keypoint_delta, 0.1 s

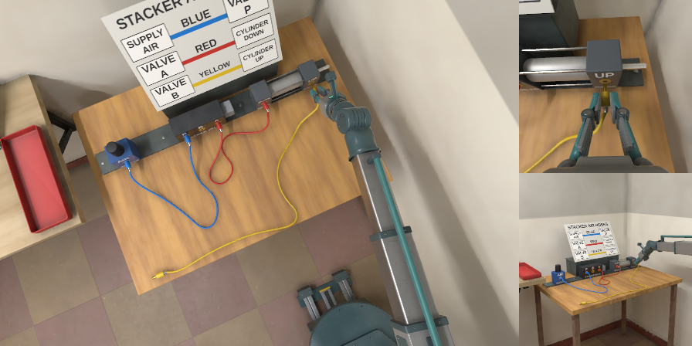R 186 1028 424, -28 71 64, 91 0 41, 15. Base. Camera 1090, 0 99 15, 100 0 0

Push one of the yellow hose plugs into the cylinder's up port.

R497500506514500506488500494 B500500500
